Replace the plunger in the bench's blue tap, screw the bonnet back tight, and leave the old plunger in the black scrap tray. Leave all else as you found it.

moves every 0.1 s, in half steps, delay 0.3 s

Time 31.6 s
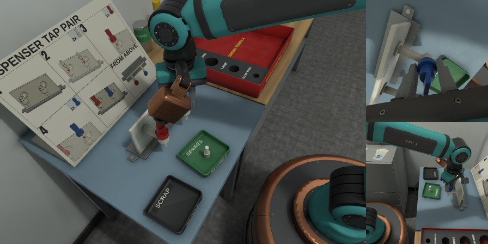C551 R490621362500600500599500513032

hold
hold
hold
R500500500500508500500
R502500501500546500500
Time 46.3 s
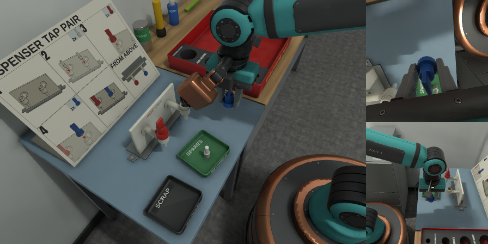C551 R521625363500600500586500449032

R503550499
R503526499
hold
R501502498
hold
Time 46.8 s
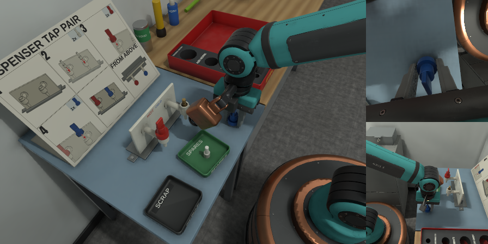C551 R524644363500600500583500445032

hold
R501502498500500500518
hold
hold
hold
R500488500
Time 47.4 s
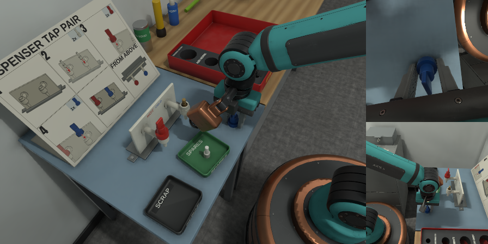C551 R524645363500600500583500445050

R500470500
R500444500
R503416499
R495398497496510502500
R479386497492528507500
R453392494485554514494
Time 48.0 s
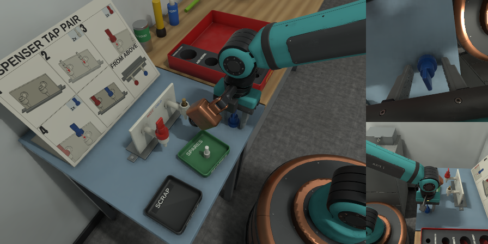C551 R524642363500600500583500445050

R427406491479584525500
R406428491476606535496
R394446493476618542500
R394460497483618546496
R399470500490612545500
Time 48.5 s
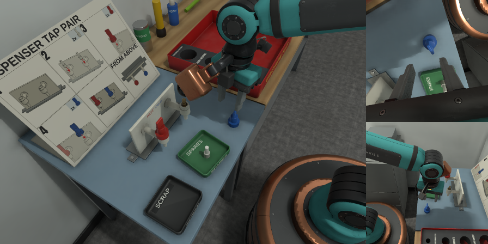C551 R518621363493600494568501427044

R407478502499604543500
R420494503503590539500
R436510503506574531500
R461528501504546521500
R479534500502524513500
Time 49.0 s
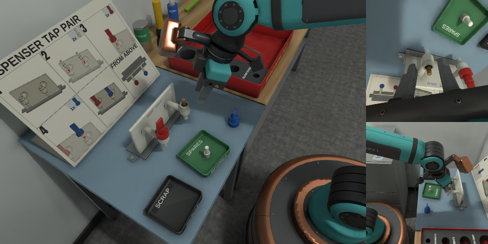C551 R498613362462592502496501400036

R494528499
R500514500
R503504499502500501500
hold
hold
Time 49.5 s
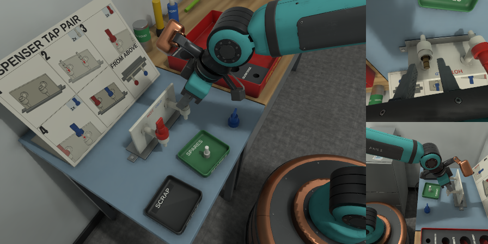C551 R489618363453586518463500407036

R503498499500500500464
hold
hold
hold
hold
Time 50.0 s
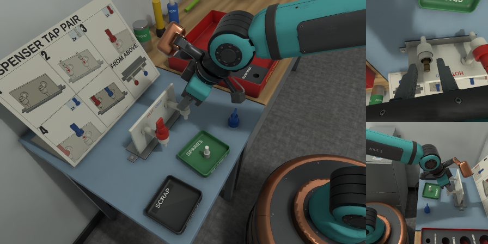C551 R489618363453586519463500407013

hold
R500480500
R501460498
R501440494500498500500
R500434484500496500500
R496442459500490500500
R489458430500484500500
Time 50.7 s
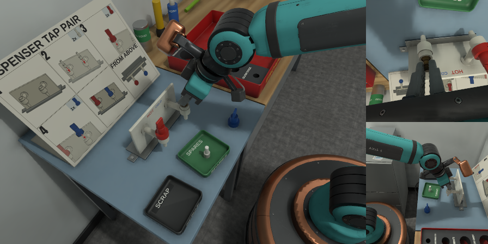C551 R489616363453586519463500407009

R487478401500478500500
R486496384500472500500
R483510371499470502500
R481520363497468501500
R481528358497466501500
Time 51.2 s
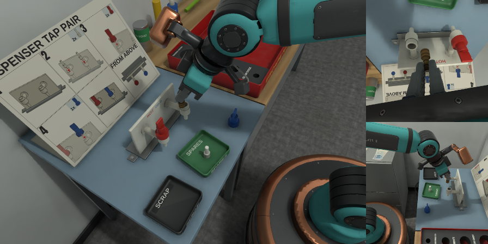C551 R488606351451586515471501404009

R483536359497466501500
R485544365497468501500
R485554372497470501500
R487568389498474499500
R490578409500478500500
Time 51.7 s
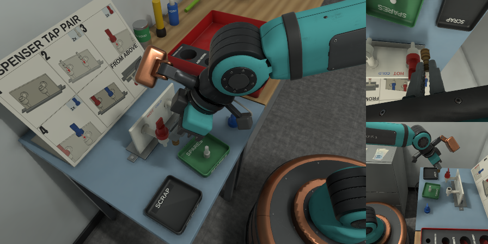C551 R484611325449586504493501400009

R496578438500484500500
R499568465
R502546485497496501500
hold
hold
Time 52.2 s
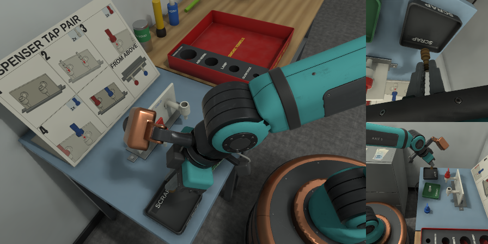C551 R482623306449586497508501400009

hold
hold
R501514498
R501530498
R501540498
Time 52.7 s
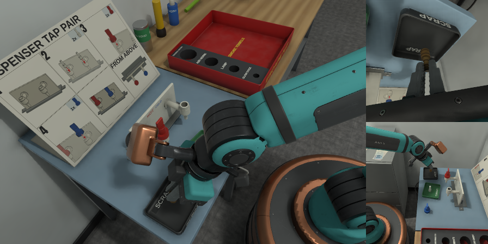C551 R482629304449586495510500400009

R503536499
R503522499
hold
hold
hold
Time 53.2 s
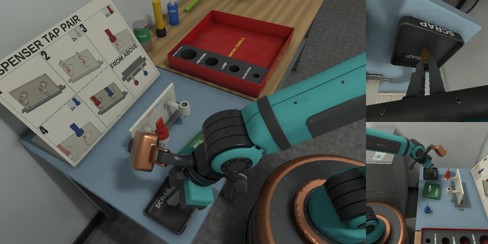C551 R482635304449586495510500400009

R502500501500500500525
hold
hold
hold
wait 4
R501488498
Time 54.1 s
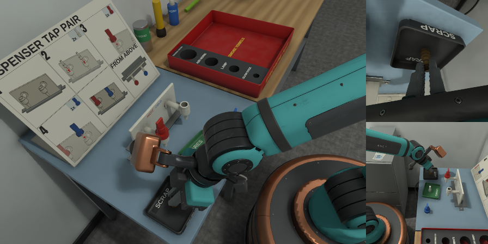C551 R482636304449586495510500400030

R501470498
R508450509500502500500
R521434528500508500500
R540434555501514498500
R555448577501520498500
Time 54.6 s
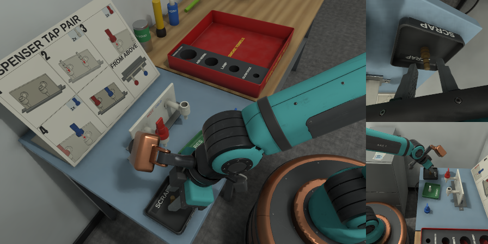C551 R482634304449586495509500400034

R568468596501524498500
R574488604500528500500
R575500607500528500500
R575510602501528498500
R565518588503524499500
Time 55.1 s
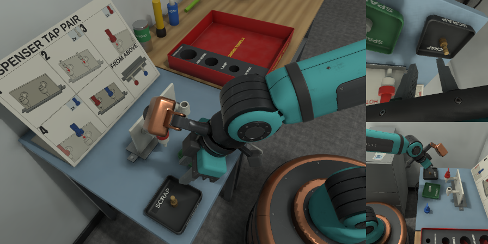C551 R492624319449586501497499400034

R549526564503518499500
R530526540
hold
R507508508501502498500
hold
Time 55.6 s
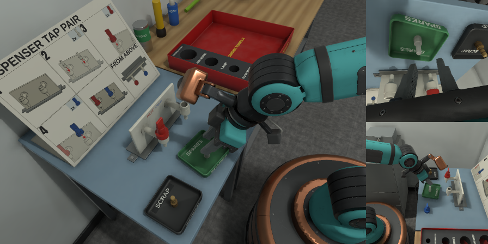C551 R503627335450586509482499402034

hold
hold
R497514501
R496530500
R493542501
R491542500
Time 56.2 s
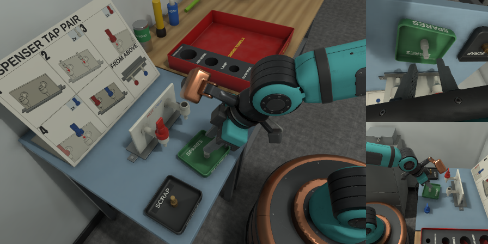C551 R504629336451587509481500402034

R496530500
R498516499
R500504500
R500500500500500500466
hold
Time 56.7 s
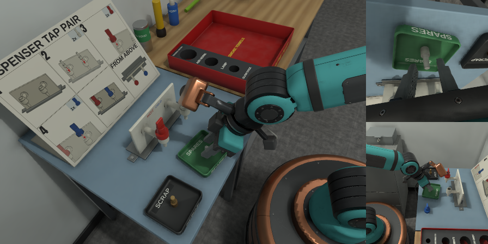C551 R502636337451587509481500402034

hold
hold
hold
hold
R501480498
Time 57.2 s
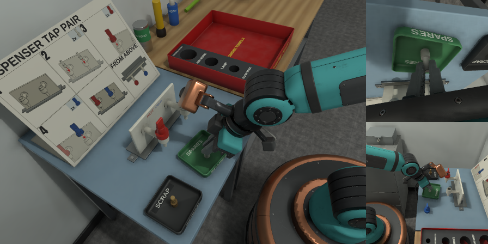C551 R502636337451587509481500402009

R500460500
R500428504502502501500
R495410513500504500500
R486398529500506500500
R476400551500510500500
R463412573500514500500
R455426592502520501500
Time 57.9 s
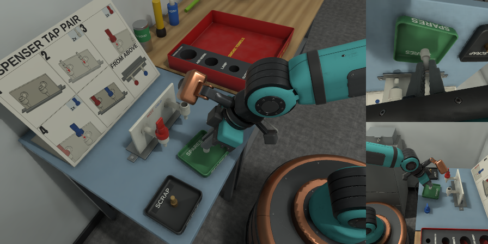C551 R502626338451587510480500402009

R450444600502522501500
R450460600502522501500
R461482581502516501500
R473502556502512501500
R488510530
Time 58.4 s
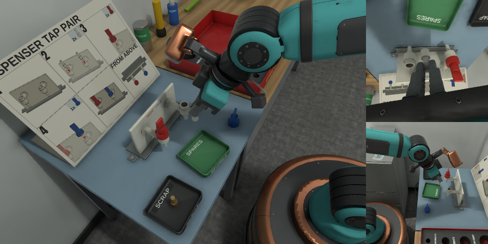C551 R495611351452587514471499404009

hold
hold
hold
hold
R500508500
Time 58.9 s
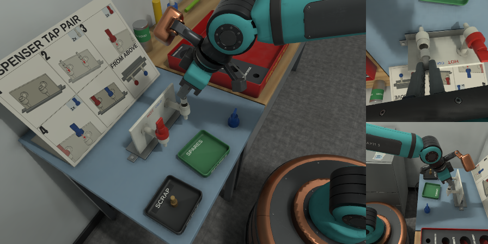C551 R489610362453586518463500407009

R501516498
R501526498
R503532499
R503536499
R503538499
R501526498
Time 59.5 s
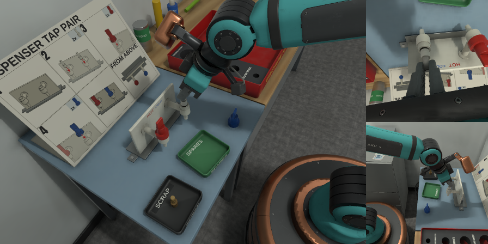C551 R489614363453586519463500407009

R501514498
hold
hold
R503502499498500499525
hold
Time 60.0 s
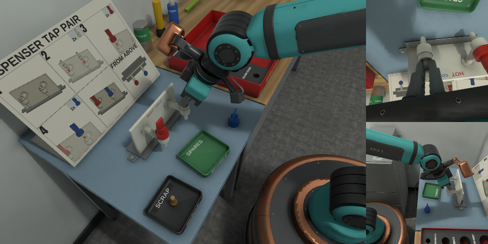C551 R489619363453586519463500407009

hold
hold
R500494500
R502478501
R505462498501494498505
R524460498499474490500
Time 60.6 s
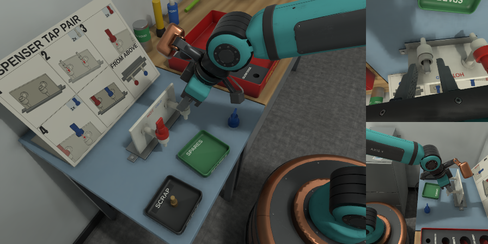C551 R489619363453587518463499407034

R544468495496450482500
R563482494495428472506
R582494494497408464500
R597506495503394458505
R608518499510382455500
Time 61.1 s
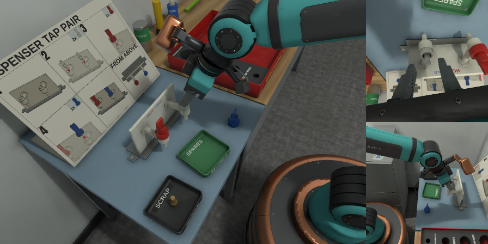C551 R493614362456589511478501403045

R615530503515376453505
R613546507522380457500
R602558510523392463500
R574564507519422474500
R544558504513452485500
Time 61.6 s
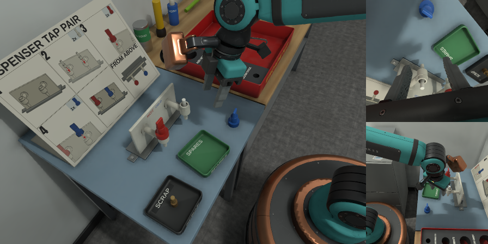C551 R510616362480598493543502410055

R520540502
R509520500
hold
R503500499
hold
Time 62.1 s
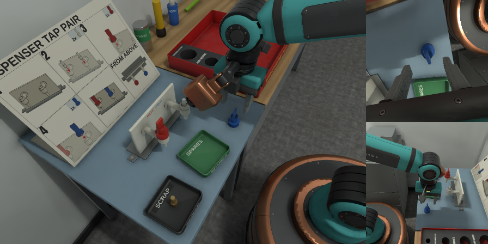C551 R524627363500600500583500444055

hold
R500518500
R501538498500500500496
R501566498
R503580499
R503576499
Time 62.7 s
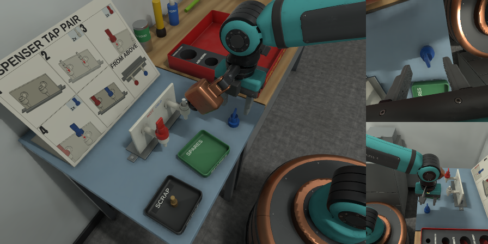C551 R524629364500600500583500444053

R503560499
R501536498
hold
hold
R502500501500500500460
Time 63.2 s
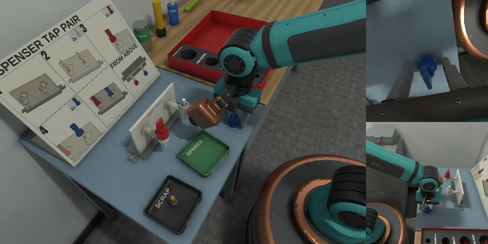C551 R524644364500600500583500444051

R502498501500500500460
R502498501500500500460
R500498500500500500490
R501498498500500500490
R501498498500500500490
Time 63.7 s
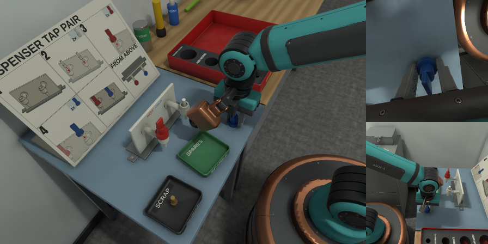C551 R524645364500600500583500444032

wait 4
R500480500
R500460500
R498430499
R494410499
R478396499500502500500
R460392498500504500500
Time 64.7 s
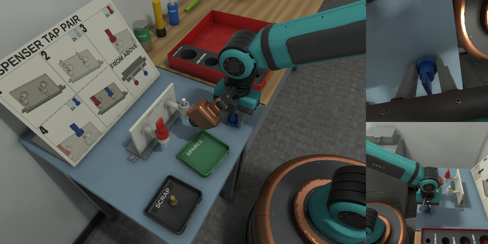C551 R524641364500600500583500444032

R437398497500508500500
R418410495500510500500
R399428496500510500500
R387444496500512500500
R386458495500512500500
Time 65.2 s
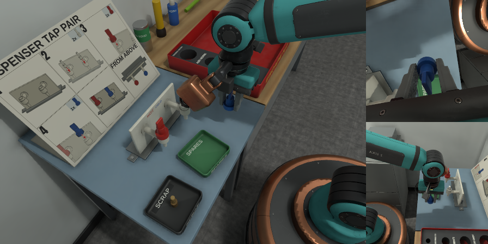C551 R519623363500600500582500443032

R392470496499512502500
R417488497499508502500
R445506496499506502500
R471512498
hold
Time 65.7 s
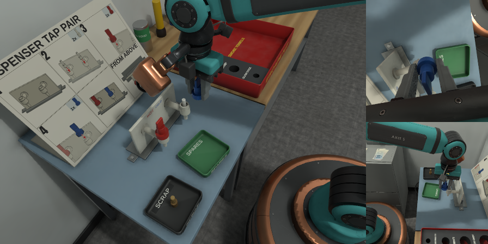C551 R496612363501600500577500436032

hold
hold
hold
R503510499
R503520499
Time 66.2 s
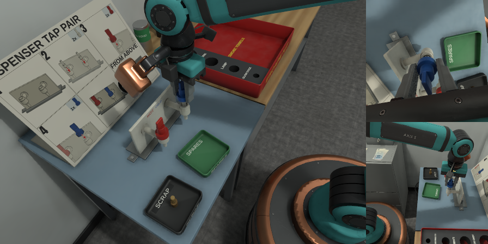C551 R490613362500600500576500435032

R503530499
R501530498
R500528500
R500524500500504500500
R503516499500520500500
R503508499500542500500
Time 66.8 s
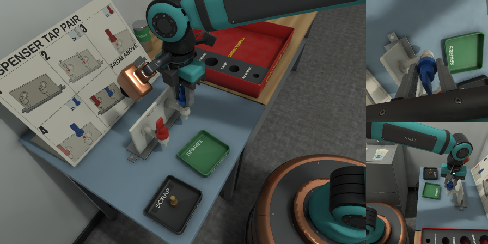C551 R490617362500600500576500434032

R501502498500578500500
R501502498500608500500
R501502498500630500500
R501502498500640500500
R501502498500642500500
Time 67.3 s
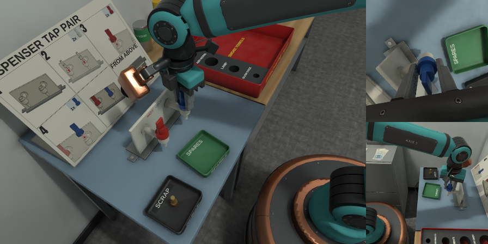C551 R490620362500600500562500422032

R501502498500644500500
R501502498500642500500
R501502498500644500500
R501502498500642500500
R501502498500644500500
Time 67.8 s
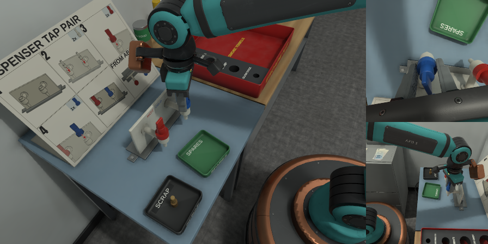C551 R490621362500600500474500403032

R501502498500644500500
R501502498500644500500
R501502498500642500500
R501502498500642500500
R501502498500642500500
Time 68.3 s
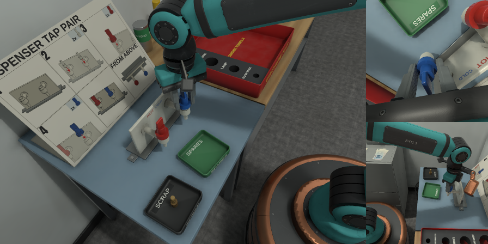C551 R490621362500600500405500469032

R501502498500644500500
R501502498500644500500
R501502498498644499500
R501502498498644499500
R501504498500636500500
